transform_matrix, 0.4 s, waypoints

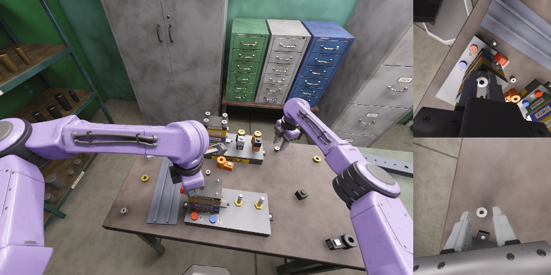R 668 -292 49, 0 -1 -100, -90 -43 0, 36. L 348 65 203, 0 0 -100, 93 37 0, 19. Base. Camera 129 5 669, 67 5 -74, 8 -100 0
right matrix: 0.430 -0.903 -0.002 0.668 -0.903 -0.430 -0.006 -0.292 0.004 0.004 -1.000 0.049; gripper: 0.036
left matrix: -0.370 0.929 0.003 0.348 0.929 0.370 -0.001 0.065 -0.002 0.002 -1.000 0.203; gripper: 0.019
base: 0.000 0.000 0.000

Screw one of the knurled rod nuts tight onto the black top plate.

right matrix: 0.430 -0.903 -0.002 0.668 -0.903 -0.430 -0.006 -0.292 0.005 0.005 -1.000 0.049
left matrix: 0.590 0.808 0.000 0.348 0.808 -0.590 -0.002 0.066 -0.002 0.002 -1.000 0.202; gripper: 0.000
